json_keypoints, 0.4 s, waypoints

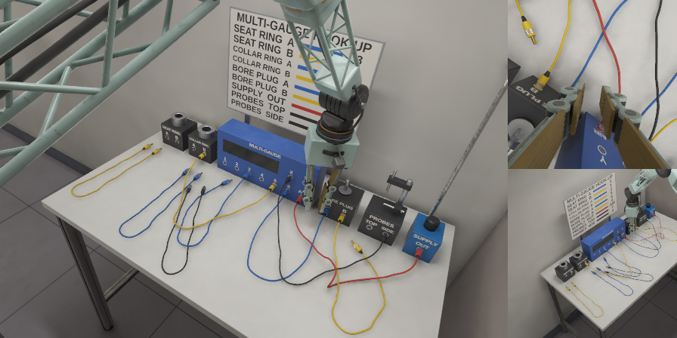R 916 -216 89, 0 0 -100, -48 88 0, 26. Base. Camera 193 -384 754, 70 37 -62, 52 -85 8
{"arm": {"points": [916.0, -216.5, 209.0, 927.6, -236.6, 89.0, 905.3, -196.0, 89.0]}, "base": [0.0, 0.0, 0.000]}

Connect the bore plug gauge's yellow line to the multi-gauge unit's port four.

{"arm": {"points": [909.9, -360.3, 207.8, 928.8, -373.0, 87.8, 890.2, -347.4, 87.9]}, "base": [-0.1, 0.0, 0.000]}
